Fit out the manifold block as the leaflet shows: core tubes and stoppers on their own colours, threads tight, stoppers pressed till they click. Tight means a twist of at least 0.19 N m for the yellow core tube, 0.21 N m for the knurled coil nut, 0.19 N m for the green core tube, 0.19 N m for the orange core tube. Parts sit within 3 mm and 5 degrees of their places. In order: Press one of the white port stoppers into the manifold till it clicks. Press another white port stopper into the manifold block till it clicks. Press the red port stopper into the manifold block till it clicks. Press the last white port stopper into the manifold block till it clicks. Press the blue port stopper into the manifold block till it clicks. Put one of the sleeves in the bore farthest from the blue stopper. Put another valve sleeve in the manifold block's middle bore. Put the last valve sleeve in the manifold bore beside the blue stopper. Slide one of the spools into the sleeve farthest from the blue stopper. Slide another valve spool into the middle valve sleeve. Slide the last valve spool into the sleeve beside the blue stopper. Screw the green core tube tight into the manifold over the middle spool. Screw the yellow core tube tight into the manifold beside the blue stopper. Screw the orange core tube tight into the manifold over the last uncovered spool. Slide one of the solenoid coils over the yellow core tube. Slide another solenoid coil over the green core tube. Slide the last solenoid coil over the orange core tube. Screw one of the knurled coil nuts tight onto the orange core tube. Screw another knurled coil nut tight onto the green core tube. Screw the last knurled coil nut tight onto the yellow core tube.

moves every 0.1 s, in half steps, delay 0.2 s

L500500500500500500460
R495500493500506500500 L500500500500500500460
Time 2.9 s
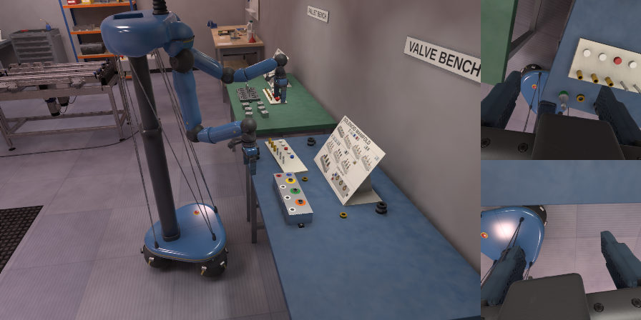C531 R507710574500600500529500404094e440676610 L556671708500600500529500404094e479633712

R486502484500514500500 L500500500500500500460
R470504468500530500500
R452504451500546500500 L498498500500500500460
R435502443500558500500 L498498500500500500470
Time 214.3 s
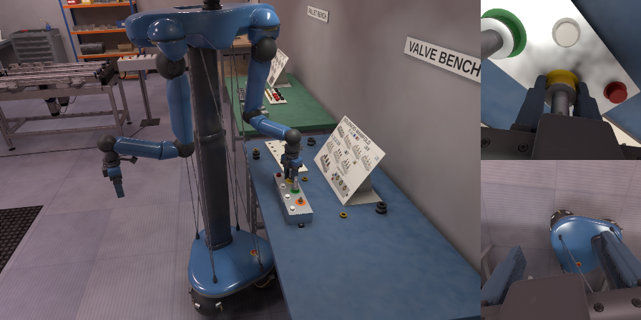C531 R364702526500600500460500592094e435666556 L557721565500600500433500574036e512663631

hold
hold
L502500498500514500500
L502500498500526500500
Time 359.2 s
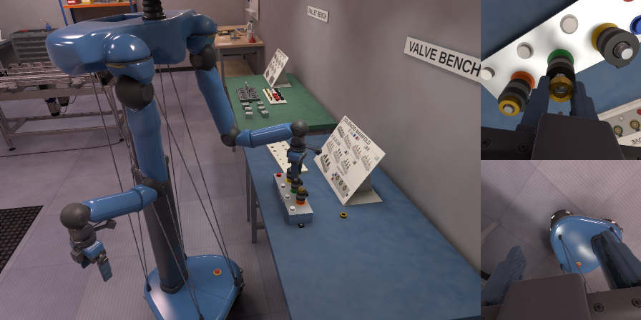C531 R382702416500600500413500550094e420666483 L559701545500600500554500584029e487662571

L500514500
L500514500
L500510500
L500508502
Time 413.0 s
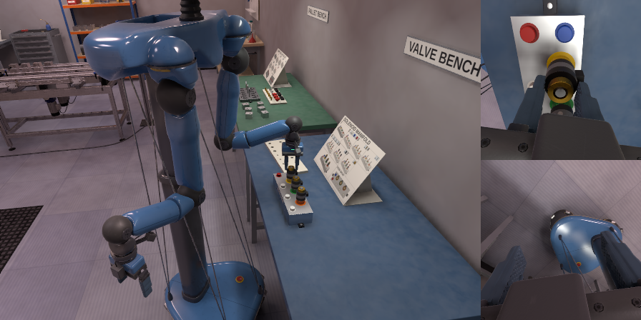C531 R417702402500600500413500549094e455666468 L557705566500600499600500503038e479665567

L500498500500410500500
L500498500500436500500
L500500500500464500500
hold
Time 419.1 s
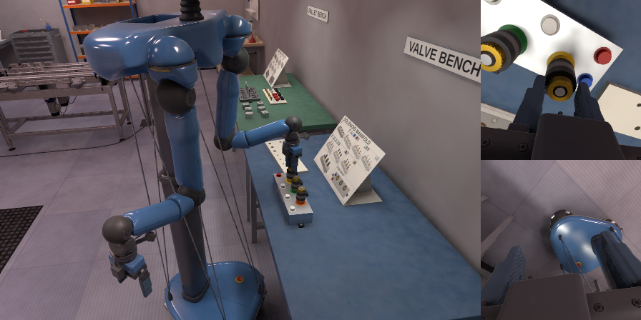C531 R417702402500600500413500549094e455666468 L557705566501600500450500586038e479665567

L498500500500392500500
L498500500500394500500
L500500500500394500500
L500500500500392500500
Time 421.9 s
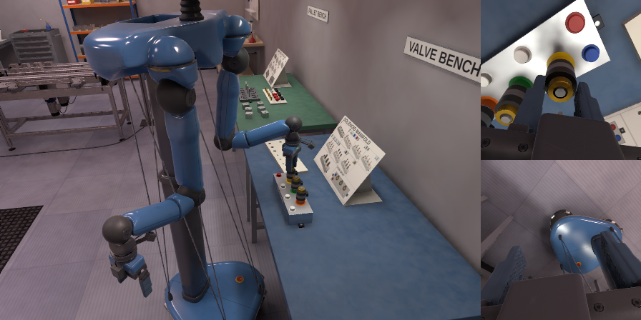C531 R417702402500600500413500549094e455666468 L557705566500600500557500582038e479665567

hold
hold
hold
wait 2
L500500500500524500500
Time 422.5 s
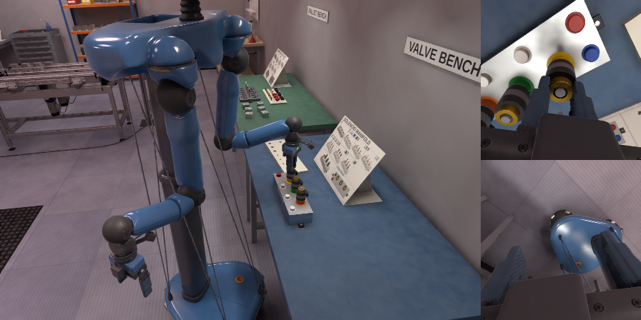C531 R417702402500600500413500549094e455666468 L557705566500600500557500582027e479665567

L500500500500566500500
L500500500500592500500
L500500500500600500500
L500500500500602500500
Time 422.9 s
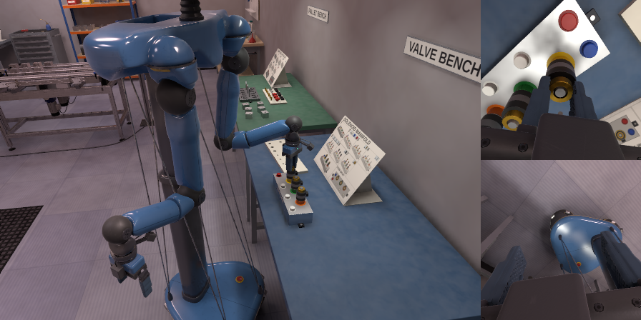C531 R417702402500600500413500549094e455666468 L557705566500600500574500567027e479665567

L500500500500602500500
L500500500500602500500
L498500500500602500500
L498500500500604500500
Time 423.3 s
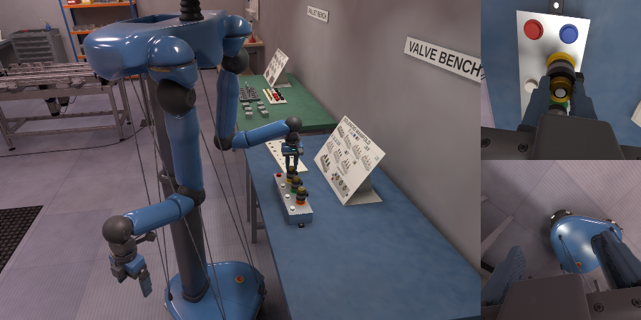C531 R417702402500600500413500549094e455666468 L557705566500600500600500496027e479665567

L498500500500604502500
L498498500500602502500
L498498500500602500500
L498498500500602500500
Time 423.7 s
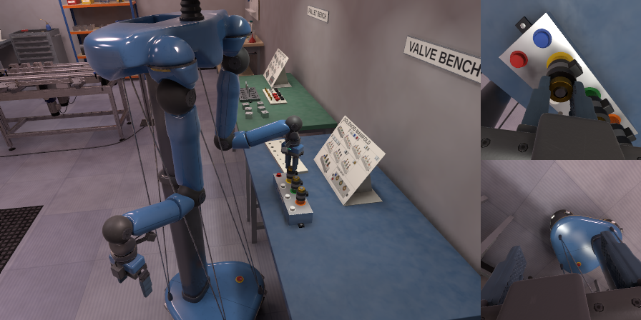C531 R418702402500600500413500549094e455666468 L557705566500600500567500426027e479665567

L498498500500602502500
L498498500500604500500
L498498500500602500500
L498498500500602500500
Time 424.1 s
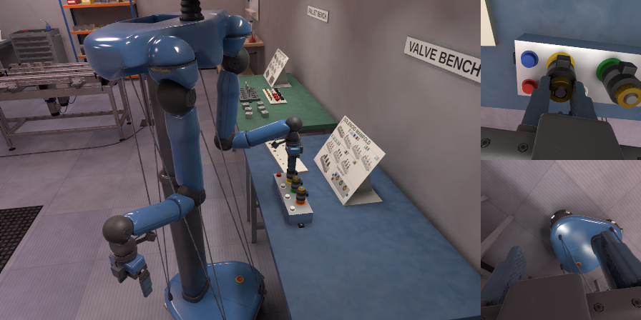C531 R418702402500600500413500549094e455666468 L557705566500600500496500400027e479665567

L498498500500602500500
L498498500500604500500
L498498502500602500500
L498498502500602500500
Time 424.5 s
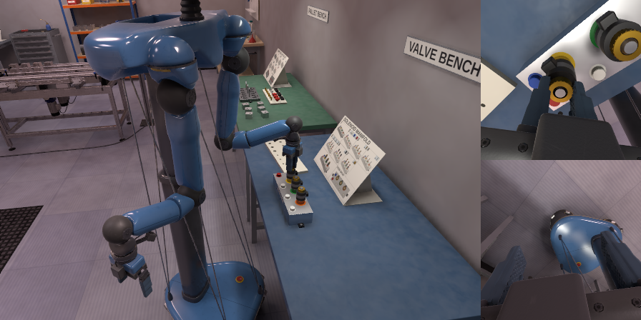C531 R418702402500600500413500549094e455666468 L557705566500600500426500432027e479665567

L498498502502602500500
L500498502502602500500
L500498502500604500500
L500498500500602500500
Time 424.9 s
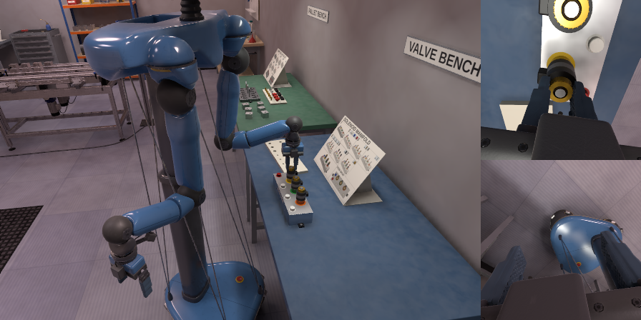C531 R418702402500600500413500549094e455666468 L557705566500600500400500504027e479665567

L500498500500602500500
L500498502500602500500
L500498502500604500500
L500498500500580500500
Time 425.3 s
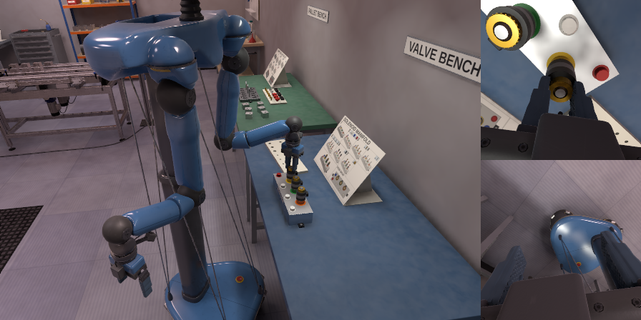C531 R417702402500600500413500549094e455666468 L557705566500600500432500573027e479665567

L500498500500538500500
hold
hold
hold
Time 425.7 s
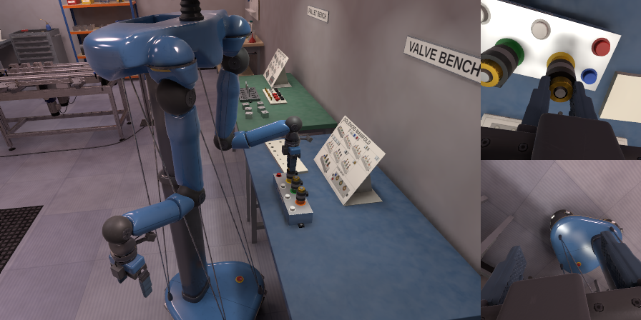C531 R417702402500600500413500549094e455666468 L557705566500600500482500598027e479665567

L500498500500500500514
L500498500500500500511
hold
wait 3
L500500500500474500500
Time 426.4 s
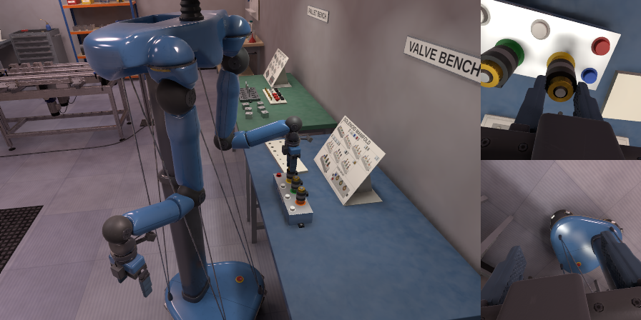C531 R417702402500600500413500549094e455666468 L557705566500600500482500598038e479665567

L500500502500430500500
L500500502500402500500
L498500500500394500500
L498500500500392500500
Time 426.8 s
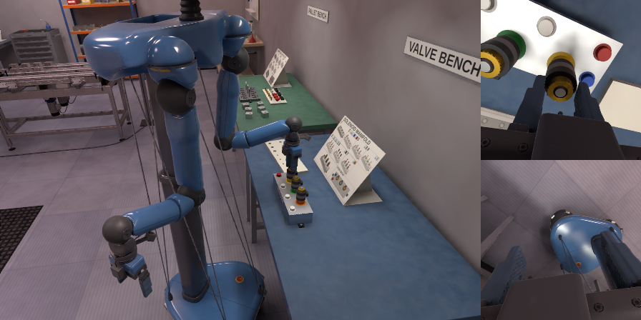C531 R417702402500600500413500549094e455666468 L557705566500600500458500591038e479665567

L500498500500392500500
L500498500500392500500
L500500500500392500500
L500500500500390500500
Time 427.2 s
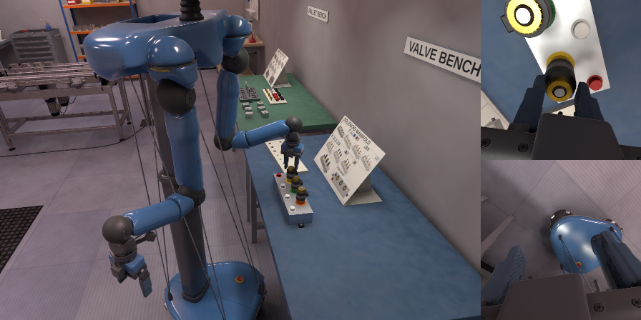C531 R417702402500600500413500549094e455666468 L557705566500600500405500531038e479665567

L500500500500392500500
L500500500500392500500
L500500500500392500500
L500500500500392500500
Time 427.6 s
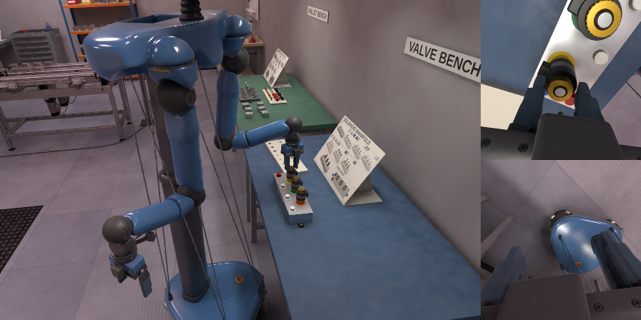C531 R417702402500600500413500549094e455666468 L557705566500600500408500460038e479665567

L500500500500392500500
L500498500500392500500
L500498500498390500500
L500500500498392500500
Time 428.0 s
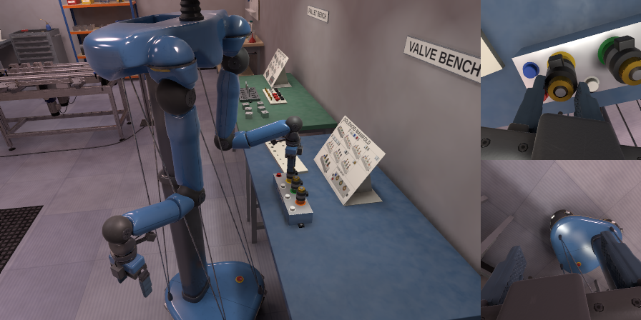C531 R417702402500600500413500549094e455666468 L557705566500600500477500403038e479665567

L500500500500392500500
L500500500500392500500
L500500500500392500500
L500500500500392500500
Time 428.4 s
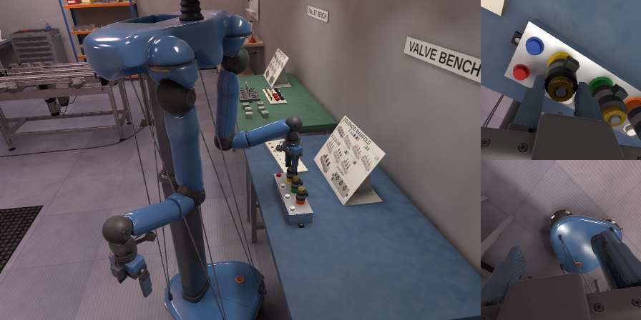C531 R417702402500600500413500549094e455666468 L557705566500600500557500418038e479665567

L500500500500392500500
L500500500500408500500
L500500500500436500500
L500500500500464500500
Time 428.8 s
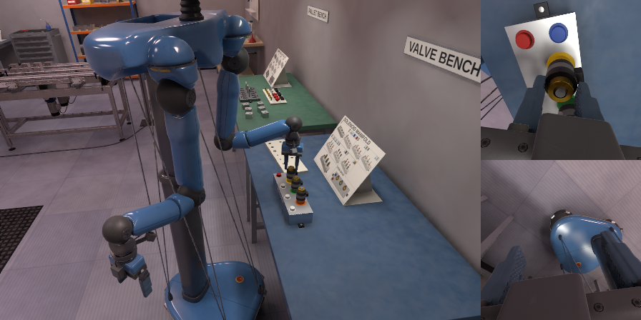C531 R417702402500600500413500549094e455666468 L557705566500600500599500486038e479665567

L500500500500486500500
hold
hold
hold
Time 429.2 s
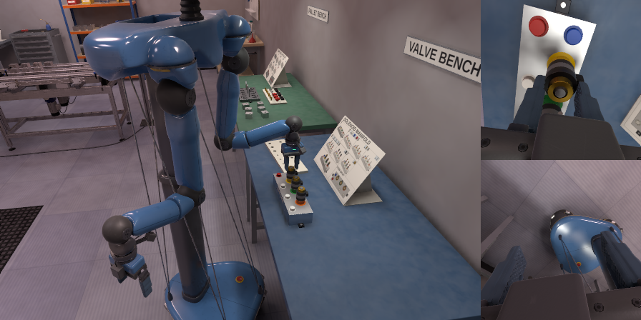C531 R417702402500600500413500549094e455666468 L557705566500600500598500519038e479665567

hold
L500500500500500500462
hold
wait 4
L500500500500524500500
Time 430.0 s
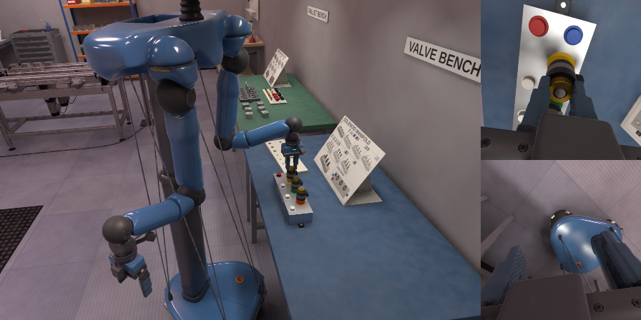C531 R417702402500600500413500549094e455666468 L557705566500600500598500519027e479665567

L500500500500566500500
L500500500500594500500
L498500500500602500500
L498500500500602500500
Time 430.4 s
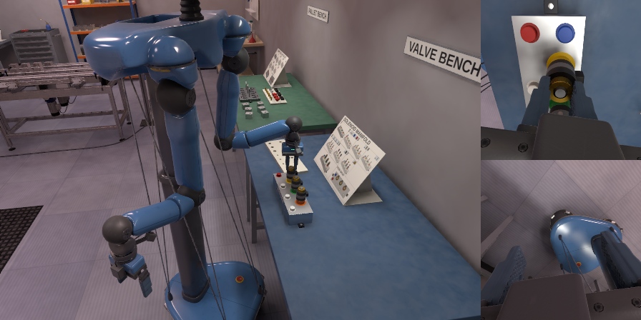C531 R417702402500600500413500549094e455666468 L557705566500600500599500486027e479665567

L498500500500602500500
L498500500500602500500
L498500500500602500500
L498498500500602500500
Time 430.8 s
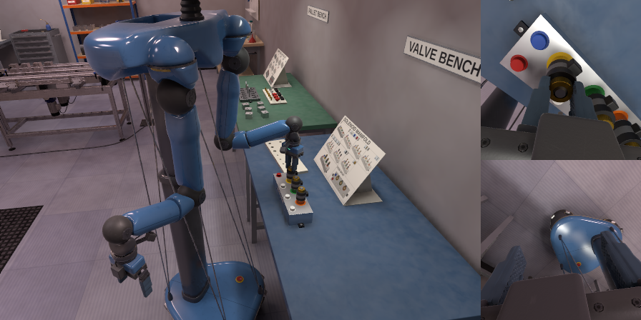C531 R418702402500600500413500549094e455666468 L557705566500600500560500420027e479665567

L498498500500604500500
L498498500500604500500
L498498500500602500500
L498498500500602500500
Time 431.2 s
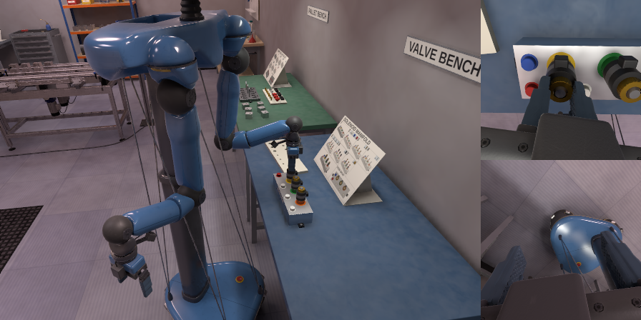C531 R418702402500600500413500549094e455666468 L557705566500600500486500401027e479665567

L498498500500602502500
L498498502500602500500
L498498502500602500500
L498498502500602500500
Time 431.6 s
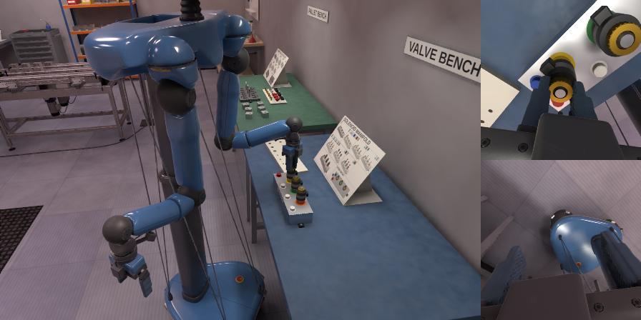C531 R417702402500600500413500549094e455666468 L557705566500600500420500440027e479665567

L498498502500602500500
L500498500502604500500
L500498500502604500500
L500498502500602500500
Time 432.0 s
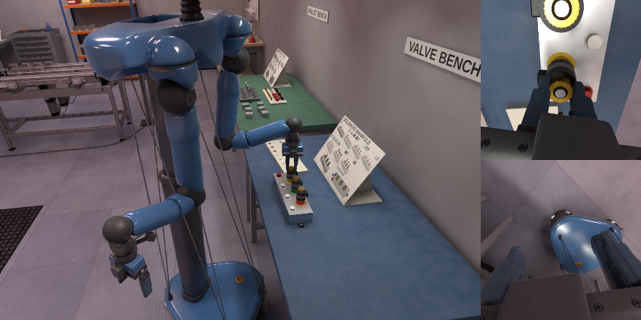C531 R418702402500600500413500549094e455666468 L557705565500600500401500514027e479665567

L500498502500602500500
L500498500500602500500
L500498500500602500500
L500498500500580500500
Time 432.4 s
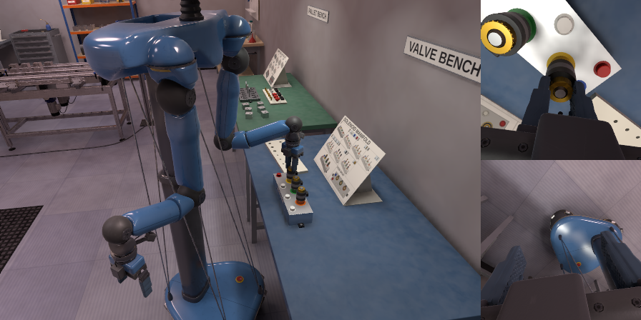C531 R417702402500600500413500549094e455666468 L557705566500600500440500580027e479665567

L500498500500538500500
hold
hold
L500498500500500500514
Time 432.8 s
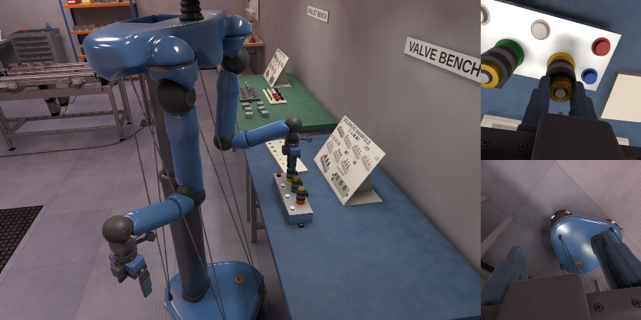C531 R417702402500600500413500549094e455666468 L557705566500600500482500598027e479665567

L500498500500500500511
hold
hold
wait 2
L500500502500492500500
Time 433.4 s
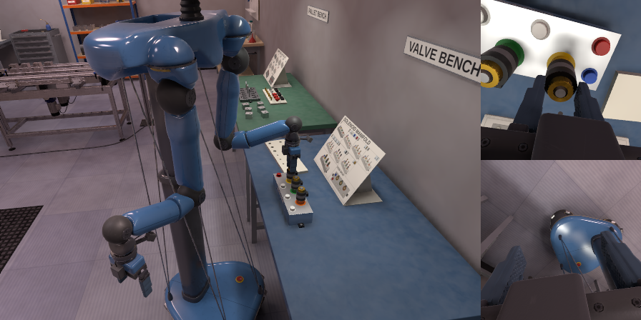C531 R417702402500600500413500549094e455666468 L557705566500600500482500598038e479665567

L500500502500454500500
L498500500500414500500
L498500500500396500500
L500500500500392500500
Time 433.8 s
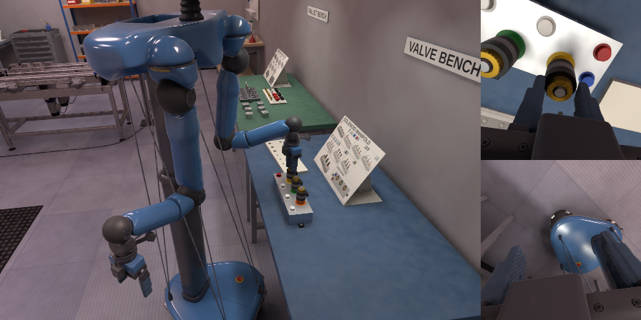C531 R417702402500600500413500549094e455666468 L557705566500600500458500591038e479665567

L500500500500392500500
L500498500500392500500
L500498500500390500500
L500500500500392500500
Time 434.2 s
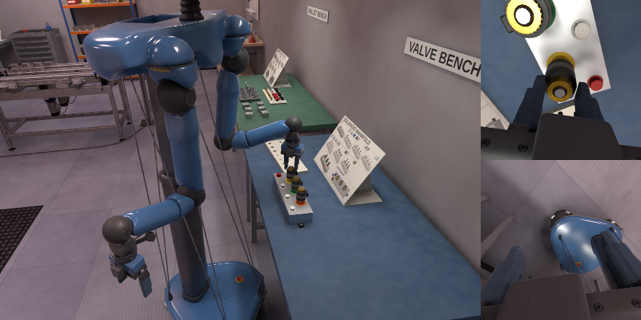C531 R417702402500600500413500549094e455666468 L557705566500600500405500532038e479665567

L500500500500392500500
L500500500500392500500
L500500500500392500500
L500500500500392500500
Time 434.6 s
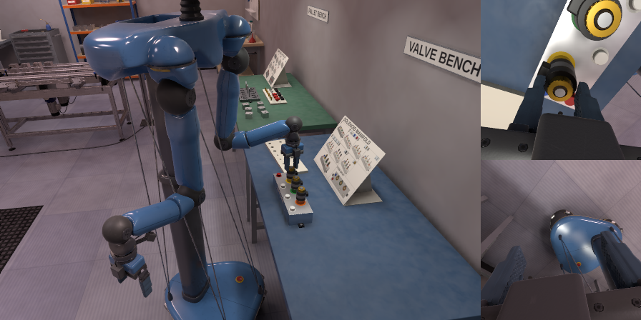C531 R417702402500600500413500549094e455666468 L557705566500600500413500451038e479665567

L500500500500392500500
L500500500500392500500
L500498500498392500500
L500498500498392500500
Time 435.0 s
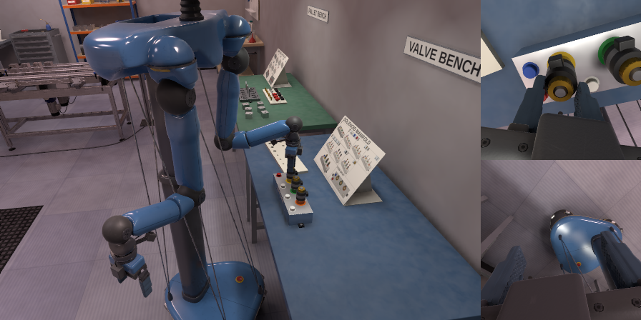C531 R417702402500600500413500549094e455666468 L557705566500600500467500405038e479665567

L500500500500392500500
L500500500500392500500
L500500500500392500500
L500500500500392500500
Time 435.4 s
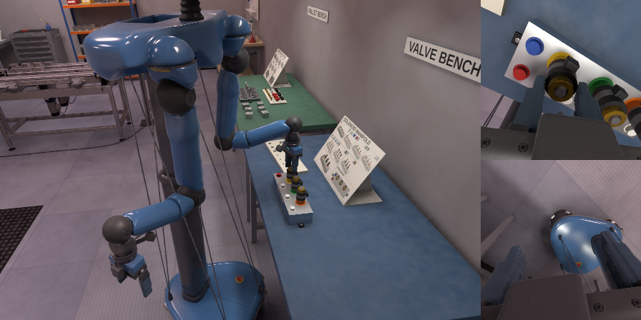C531 R417702402500600500413500549094e455666468 L557705566500600500557500418038e479665567

L500500500500392500500
L500500500500396500500
L500500500500422500500
L500500500500450500500
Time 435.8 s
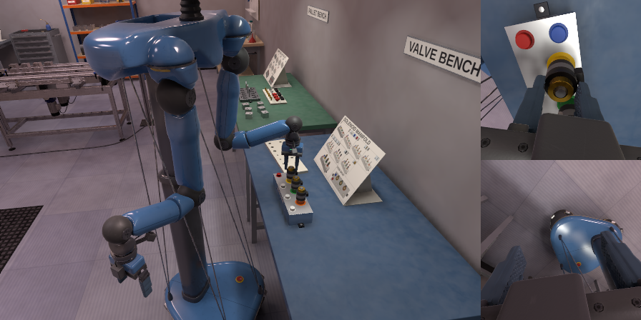C531 R417702402500600500413500549094e455666468 L557705566500600500597500476038e479665567

L500500500500476500500
hold
hold
hold
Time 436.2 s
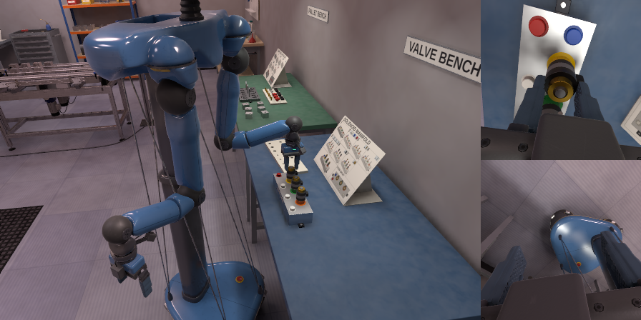C531 R417702402500600500413500549094e455666468 L557705566500600500598500518038e479665567

hold
hold
L498502500
hold
L500500500
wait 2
L500500500500500500462
hold
